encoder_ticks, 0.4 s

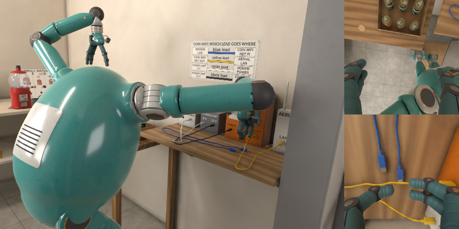R joints 89 94 -56 106 90 -93 35, 493 -406 879, 4 -14 -99, 100 3 4, 24, tips 0 -21 129, 12 20 131, -12 20 131. L joints 62 131 11 109 -35 115 -49, 276 333 1167, 0 0 -100, 0 -100 0, 126, tips 0 75 145, 12 -74 147, -12 -74 147. Torso joints 368. Base. Camera -534 -771 1209, 78 59 -22, 61 -79 4
3066,3114,1411,3256,3077,995,2443,24,0,-21,129,12,20,131,-12,20,131,2752,3538,2173,3289,1647,3352,1496,126,0,75,145,12,-74,147,-12,-74,147,368,0,0,2048

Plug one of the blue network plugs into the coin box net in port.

3057,3090,1409,3248,3082,995,2310,24,0,-22,129,12,21,131,-12,21,130,2752,3538,2174,3289,1647,3352,1496,126,0,75,145,12,-74,147,-12,-74,147,368,0,0,2048
